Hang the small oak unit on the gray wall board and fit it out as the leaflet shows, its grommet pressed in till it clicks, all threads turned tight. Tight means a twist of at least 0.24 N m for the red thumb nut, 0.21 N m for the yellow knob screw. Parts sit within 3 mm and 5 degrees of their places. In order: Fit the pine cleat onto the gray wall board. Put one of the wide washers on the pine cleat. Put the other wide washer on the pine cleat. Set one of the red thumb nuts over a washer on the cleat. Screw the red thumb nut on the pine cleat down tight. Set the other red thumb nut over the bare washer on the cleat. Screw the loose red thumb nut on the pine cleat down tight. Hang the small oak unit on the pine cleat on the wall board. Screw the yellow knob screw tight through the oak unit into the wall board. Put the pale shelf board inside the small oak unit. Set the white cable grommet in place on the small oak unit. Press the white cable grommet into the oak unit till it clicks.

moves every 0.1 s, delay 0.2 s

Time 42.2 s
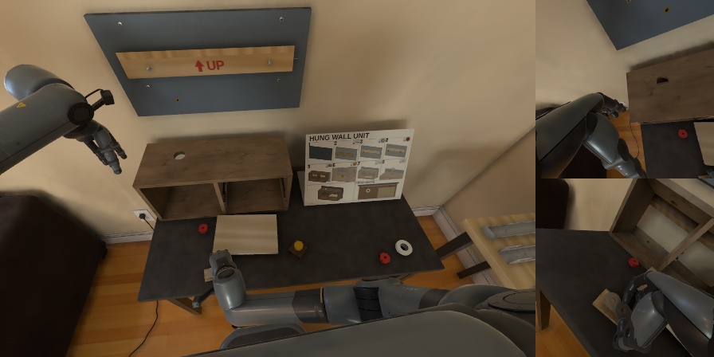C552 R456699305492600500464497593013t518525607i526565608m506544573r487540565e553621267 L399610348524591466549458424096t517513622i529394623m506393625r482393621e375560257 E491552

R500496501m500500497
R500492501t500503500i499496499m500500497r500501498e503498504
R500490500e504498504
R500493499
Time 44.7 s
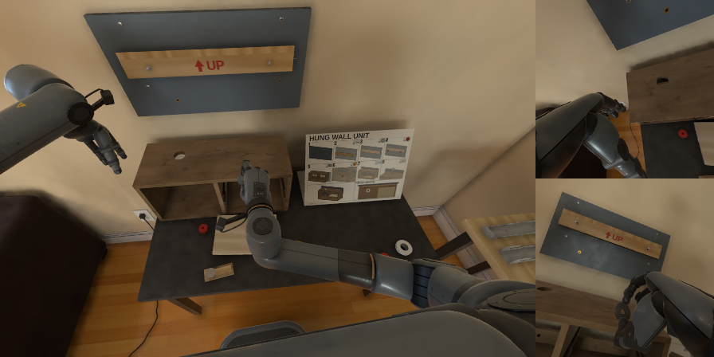C552 R483622353468565569524434572012t517525608i526564609m506544568r487541561e578613274 L399610348524591466549458424096t517513622i529394623m506393625r482393621e375560257 E491552

R519457532518510506500e497492516
R519457531519509505500e497490518
R520456531520508504500
R520456531520508504500
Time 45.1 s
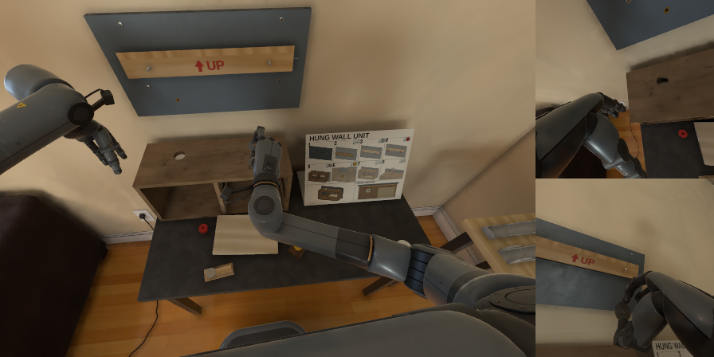C552 R492602368476540588540421547012t518526608i526565609m506544568r487541561e577610282 L399610348524591466549458424096t517513622i529394623m506393625r482393621e375560257 E491552

R519456531519508503500
R516461533517507502500
R513468535514506502500
R508480539509503502500
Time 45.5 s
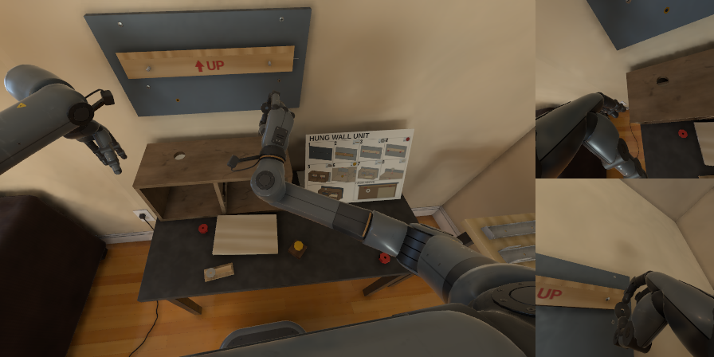C552 R501582382486511598548414517012t518526608i526565609m506544568r487541561e574604291 L399610348524591466549458424096t517513622i529394623m506393625r482393621e375560257 E491552

R502490539e486484521
R500495524
R500499507
hold
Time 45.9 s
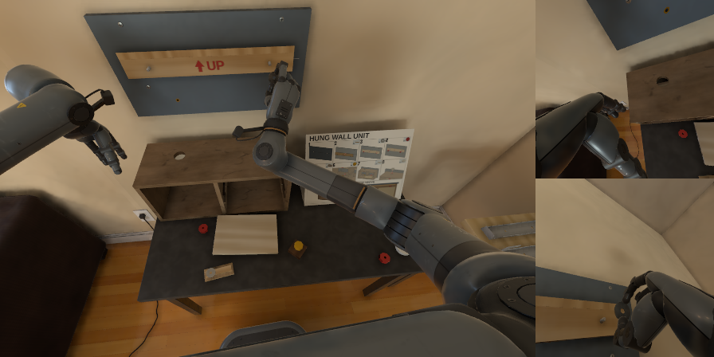C552 R504574398490500599550414505012t518526608i526565609m506544568r487541561e569598299 L399610348524591466549458424096t517513622i529394623m506393625r482393621e375560257 E491552

R500500499
R500500500
hold
hold
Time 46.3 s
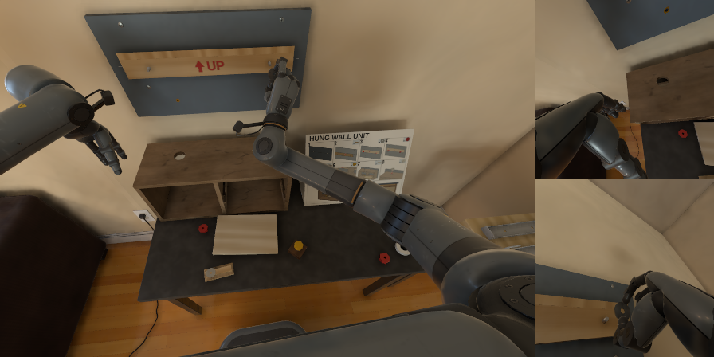C552 R504574399489500599550414506012t518526608i526565609m506544568r487541561e569598299 L399610348524591466549458424096t517513622i529394623m506393625r482393621e375560257 E491552

hold
Rt500502499i500495498
R500500500
R499500508500501500500
R497501517
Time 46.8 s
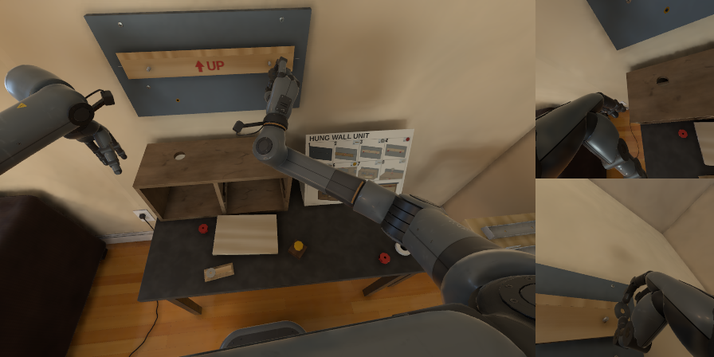C552 R504574399489500599550414506012t518526608i526565609m506544568r487541561e569598299 L399610348524591466549458424096t517513622i529394623m506393625r482393621e375560257 E491552

R496501520
R496500519501500500500
R497499515
R497499511
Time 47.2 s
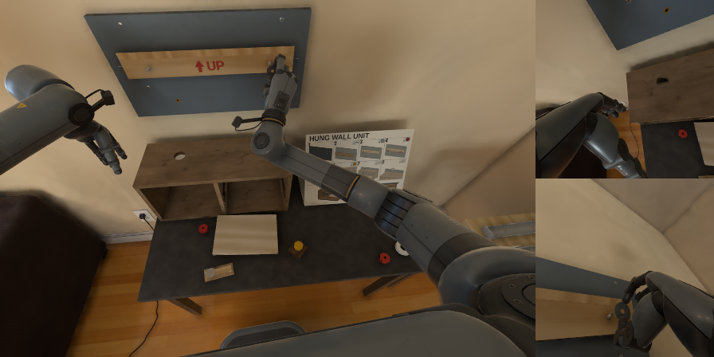C552 R503574406490500600550414505012t518526608i526565609m506544568r487541561e563596302 L399610348524591466549458424096t517513622i529394623m506393625r482393621e375560257 E491552

R499499506
hold
R500499500
R500499500500501500500
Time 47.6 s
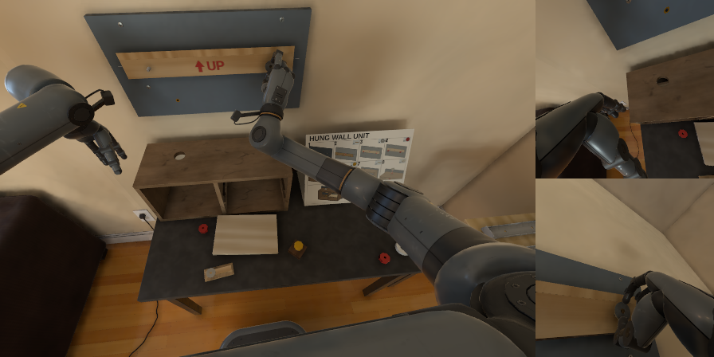C552 R502574410490499600550414504012t518526608i526565609m506544568r487541561e561594304 L399610348524591466549458424096t517513622i529394623m506393625r482393621e375560257 E491552

hold
hold
hold
hold
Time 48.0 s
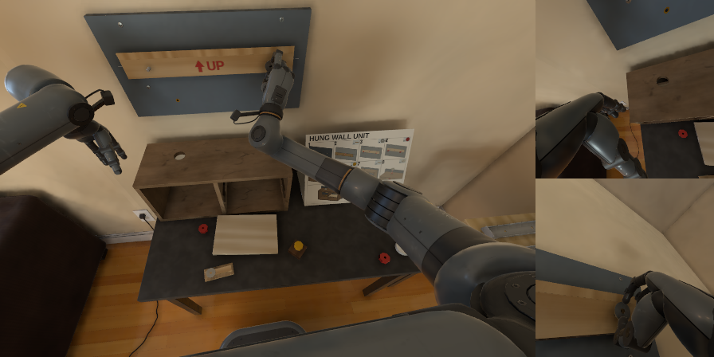C552 R502574410491499600550414504012t518526608i526565609m506544568r487541561e560594304 L399610348524591466549458424096t517513622i529394623m506393625r482393621e375560257 E491552

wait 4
R500500501500499500500
R499500504
R499499505
R499500505
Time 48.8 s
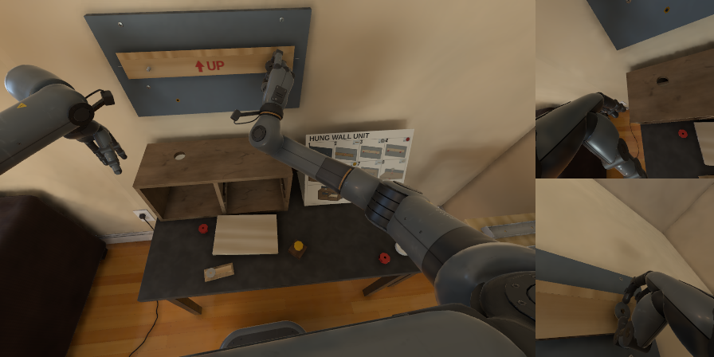C552 R501574411490499600550414504012t518526608i526565609m506544568r487541561e560594305 L399610348524591466549458424096t517513622i529394623m506393625r482393621e375560257 E491552

R499500506
R499500506
R500500505
R500500505
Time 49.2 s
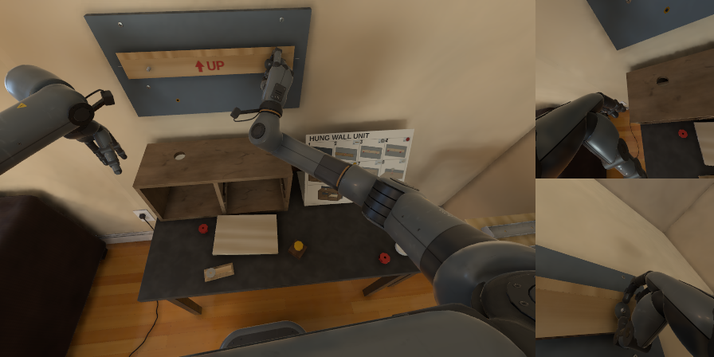C552 R501574413490499600550414504012t518526608i526565609m506544568r487541561e558593306 L399610348524591466549458424096t517513622i529394623m506393625r482393621e375560257 E491552

hold
hold
hold
hold
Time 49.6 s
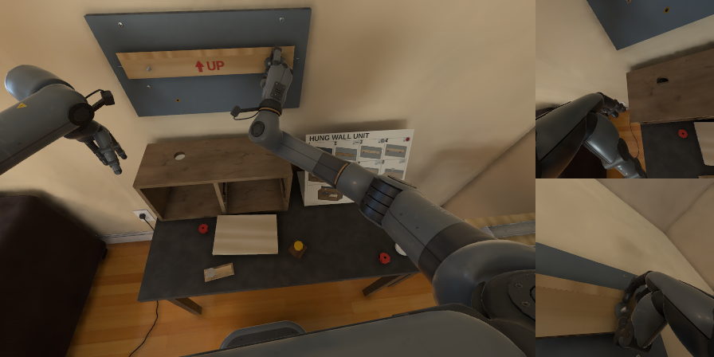C552 R501573415490499600550414504012t518526608i526565609m506544568r487541561e558592306 L399610348524591466549458424096t517513622i529394623m506393625r482393621e375560257 E491552

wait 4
R500500500t500501499i500497499
Rt500501500i500499500
Rt500499500i500501500
Rt500498500i500502500
Rt500497500i500503500
Rt500496500i500503500
Rt500492501i501510500m500500502r500500502
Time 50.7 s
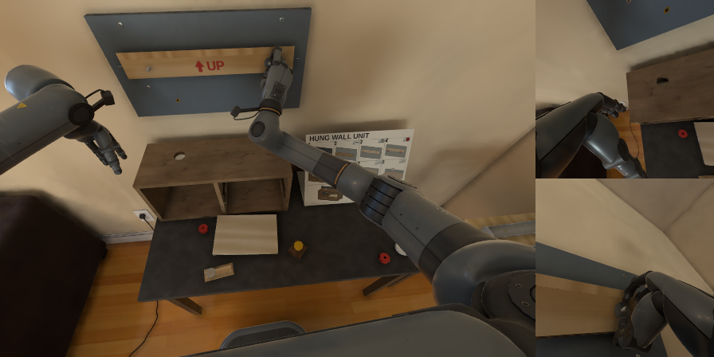C552 R501574415490499600550414504014t518524608i526566609m506544568r487541561e558592306 L399610348524591466549458424096t517513622i529394623m506393625r482393621e375560257 E491552

Ri501511500m500500504r500499504
Ri501510499m500500505r500499505
Rt500498499i501503499m500500504
R501500496i500499500m500500503r500500502
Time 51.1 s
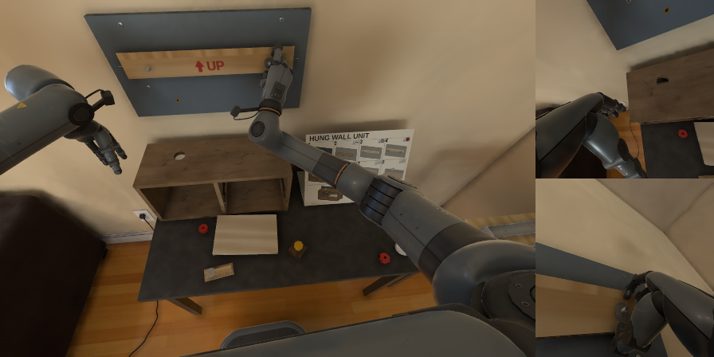C552 R501573415490499600550414504027t518517608i527577609m506544572r487540564e558592306 L399610348524591466549458424096t517513622i529394623m506393625r482393621e375560257 E491552

R502500485i500497501
R502499477t500501500r500500501
R503499474
R502499479
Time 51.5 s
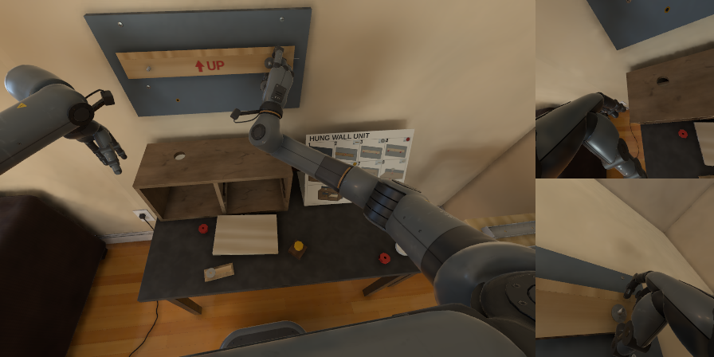C552 R501574409490500600550414505026t518517607i527576609m506544574r487540566e562595303 L399610348525591466549458424096t517513622i529394623m506393625r482393621e375560257 E491552

R501500490
hold
hold
hold
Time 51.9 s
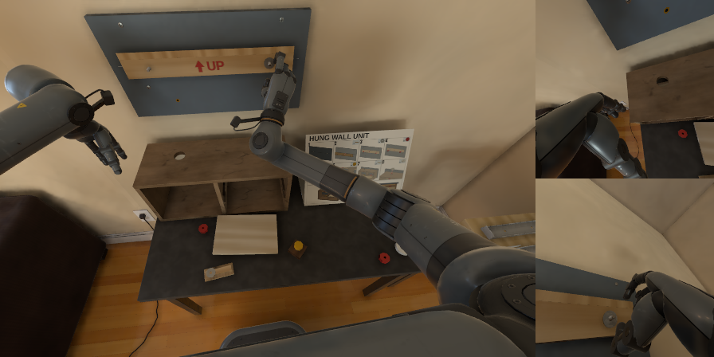C552 R502574403490499600550414504025t518517608i527575609m506544574r487540567e565597301 L399610348524591466549458424096t517513622i529394623m506393625r482393621e375560257 E491552

hold
Lm500512501r501507501
Lm500543489r503532498
Li500501500m500559465r505561475
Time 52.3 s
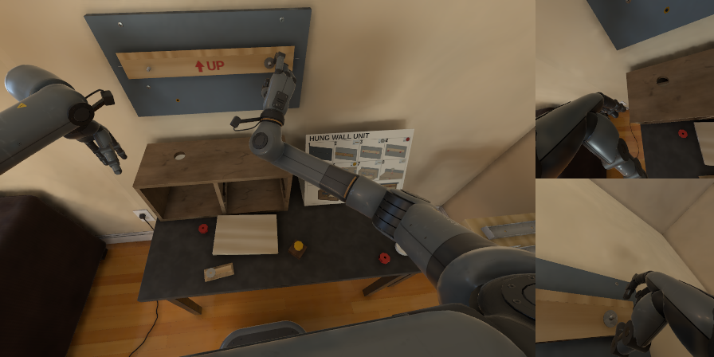C552 R502574403490499600550414504025t518517608i527575609m506544574r487540567e564597301 L399610348524591466549458424096t517513622i529394623m506395625r482394621e375560257 E491552

Lm500546455r504558450
Lm500522464r502534452
hold
Lm500502493r500501491
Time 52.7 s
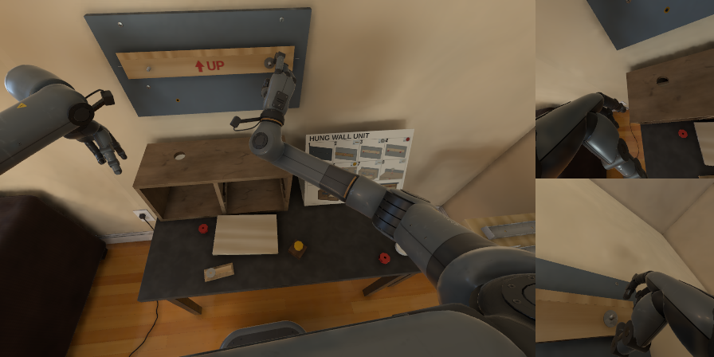C552 R502574403490499600550414504025t518517608i527575609m506544574r487540567e564597301 L399610348524591466549458424072t517513622i529395624m506454583r487460579e375560257 E491552

Lm500501496r500500495
L506508493500499504500t500495501i499510501
L519524479500496513500t500490502i499515501
L529536468501495519500t500489501i499516497m500500499
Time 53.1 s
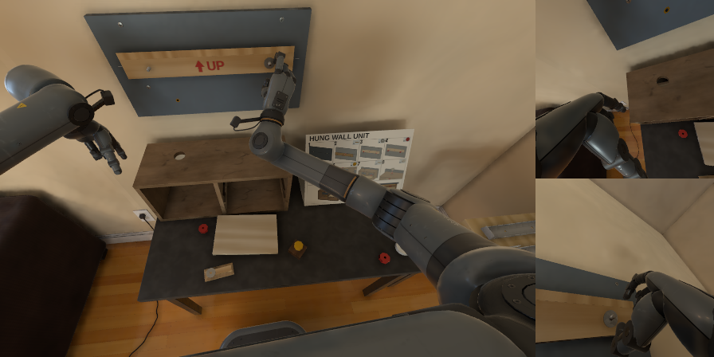C552 R502574403490499600550414504025t518517608i527575609m506544574r487540567e565597301 L400611347523591466551460424069t517512622i529397624m506456576r487460568e375560256 E491552

L533540465502495519500t500489500i499513491
L533541466503495516500t500489495i499513485
L533542468505496512500t500487488i499511488
L533544470507498508500t500487485i500503493
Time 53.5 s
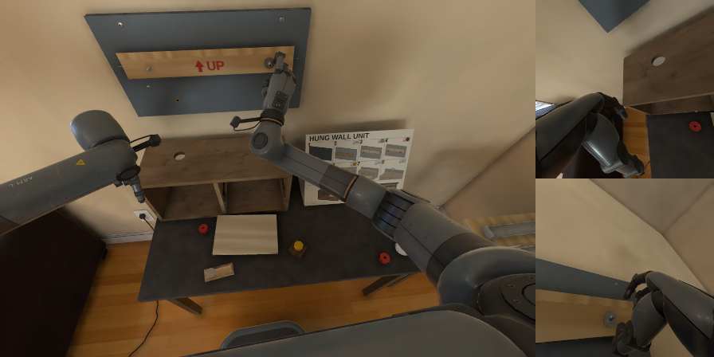C552 R502573404490499600550414504025t518517608i527575609m506544574r487540567e564597301 L412628333500596470565478428044t517498623i527418616m506456575r487460567e375567255 E491552

L533544471508499505500t500490488i500503498
L532544471509500502500t500496500i500505498m500500499r500500499e509528493
L532545472509502500500t500502501i500502500m500501500e509526492
L531546474508503498500t500499498m500500501
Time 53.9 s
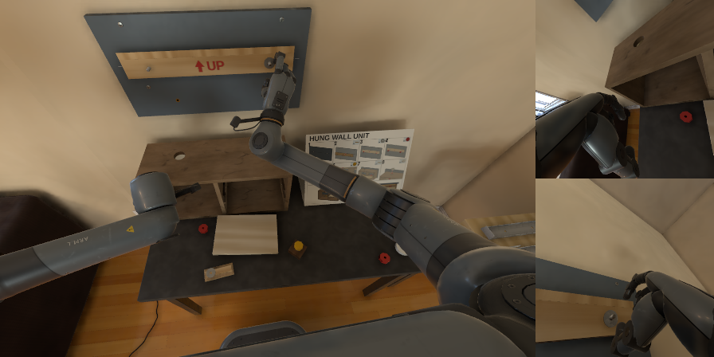C552 R502574403490499600550414504025t518517608i527575609m506544574r487540567e564597301 L427647320492598482568492427027t517484609i527425609m506456575r487460567e379580252 E491552

L530546475507504497500t500498496m500500501
L530546475506505496500
L530547474506505495500r500500501e514524489
L526546478506504495500e514521491
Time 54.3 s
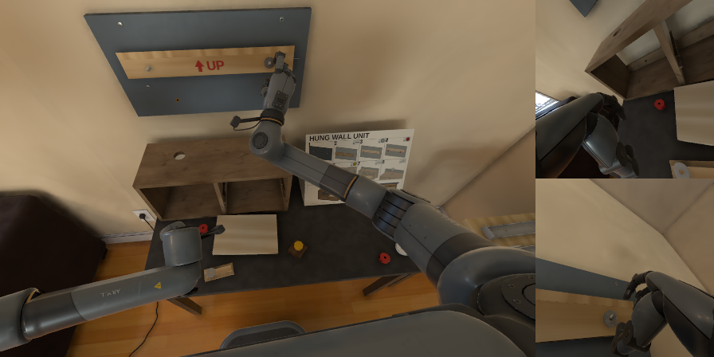C552 R502573403490499600550414504025t518517608i527575609m506544574r487540567e564597301 L440667309495600493564498423026t517483608i527425609m506456575r487460566e385592247 E491552

L517544485504503497500e514519494
R500500500 L509535492502502498500e511514496
L503517497501501499500e505506498
hold
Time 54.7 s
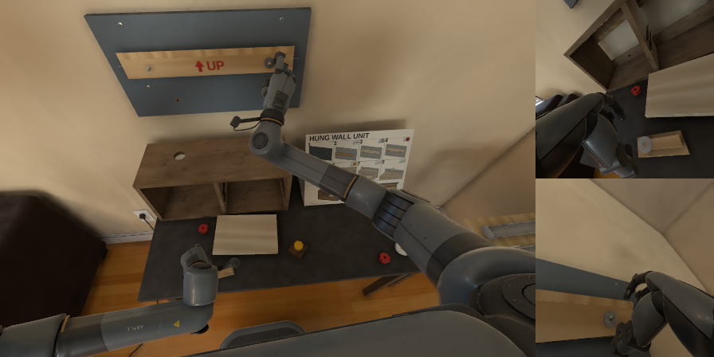C552 R502573403490499600550414504025t518517608i527575609m506544574r487540567e564597301 L449686302500600500560500420025t517483608i527425609m506456575r487460567e390601245 E491552

hold
hold
hold
hold
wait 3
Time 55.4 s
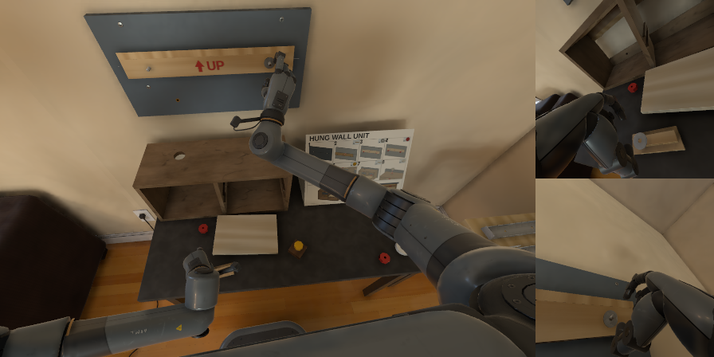C552 R502573403490499600550414504025t518517608i527575609m506544574r487540567e564597301 L449687302500600500560500420025t517483608i527425609m506456575r487460567e391601245 E491552

hold
L500512500
L499522500
L499523500
L499520500
L499517499
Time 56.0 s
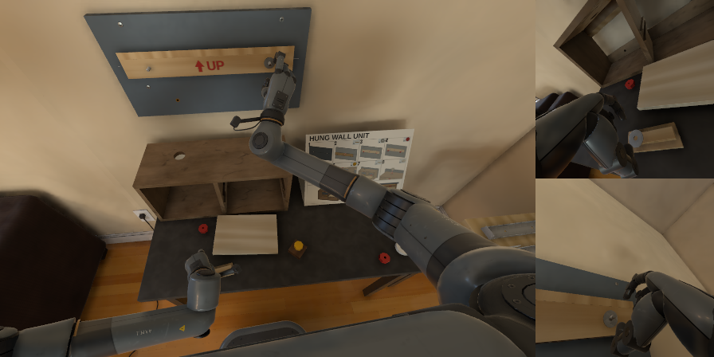C552 R502573403490499600550414504025t518517608i527575609m506544574r487540567e564597301 L449694302500600500560500420025t517483608i527425609m506456575r487460567e393604244 E491552

L500514499e505503503
L500508500
hold
hold
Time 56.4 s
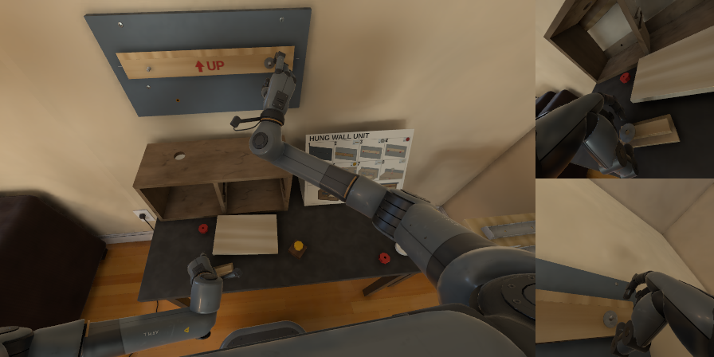C552 R502574403490499600550414504025t518517608i527575609m506544574r487540567e564597301 L449700302500600500560500420025t517483608i527425609m506456575r487460567e396605245 E491552

hold
Lt500497500i500503500
Lt500495500i500505500
hold
Li500505500
Lt500498500i500505500
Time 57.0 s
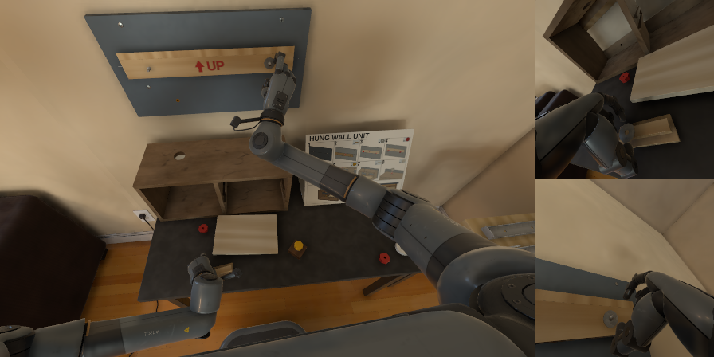C552 R502574403490499600550414504025t518517608i527575609m506544574r487540567e564597301 L449700302500600500560500420021t517480608i526428609m506456575r487460567e396605245 E491552

Li500505500
Lt500498500i500505500
Lt500497500i500505500
Lt500500499i500501499m500500499r500500499
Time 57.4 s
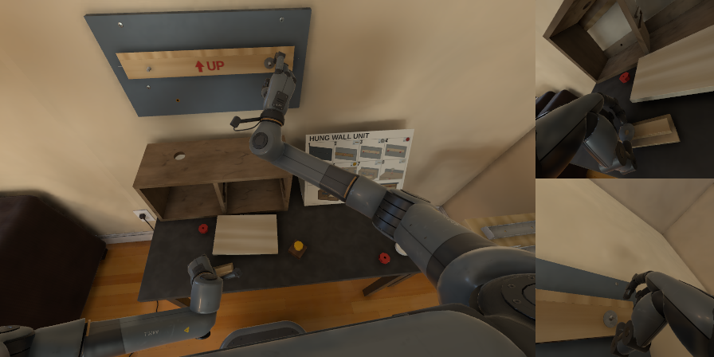C552 R502574403490499600550414504025t518517608i527575609m506544574r487540567e564597301 L448700302500600500560500420015t517477608i526434609m506456575r487460567e396605245 E491552

Lt501497499i500503498m500500498r500499498
Lm500500497r500500497
Lt501496499i500504499m500500497r500500497
L500500500t500497499m500500497r500500497
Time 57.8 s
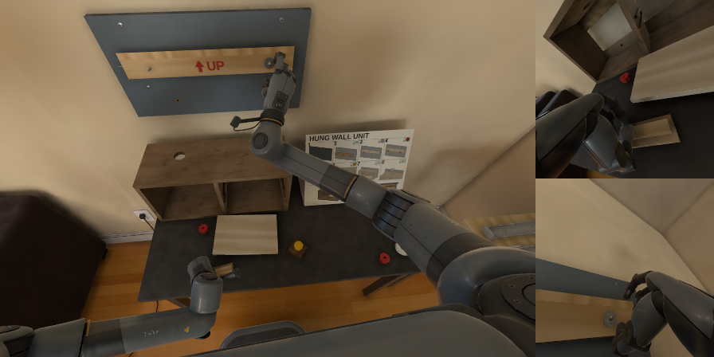C552 R502574403490499600550414504025t518517608i527575609m506544574r487540567e564597301 L448700302500600500560500420014t517476607i526435609m506456574r487460566e395605245 E491552

L500497500m500500497r500500497
L500493500m500500497
L500491500500499500500m500500497r500499498
L501491500
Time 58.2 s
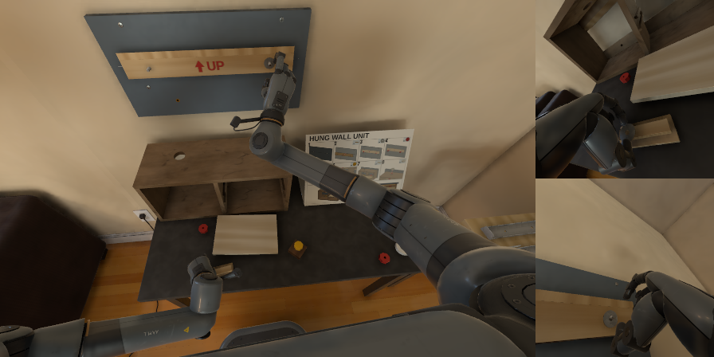C552 R502574403490499600550414504025t518517608i527575609m506544574r487540567e564597301 L449699302500600500560500420013t517475608i526435609m506456570r487460562e395605245 E491552

L501494500
L500498500
hold
hold
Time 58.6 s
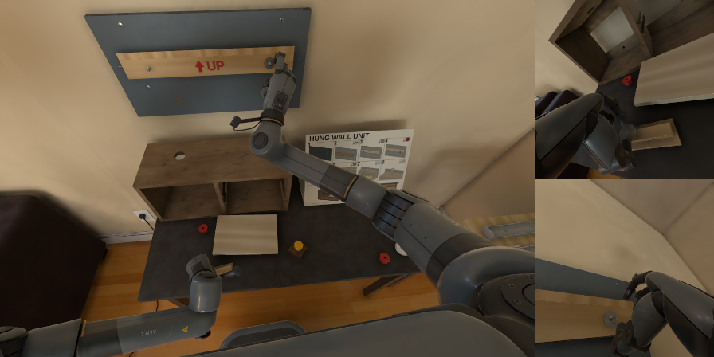C552 R502574403490499600550414504025t518517608i527575609m506544574r487540567e564597301 L449696302500600500560500420013t517475608i526435610m506456568r487459561e394604245 E491552

L500475501501501500500
L499451503502501501500e483483500
L496445510506504506500e484481505
L493449519511507510500e488484508
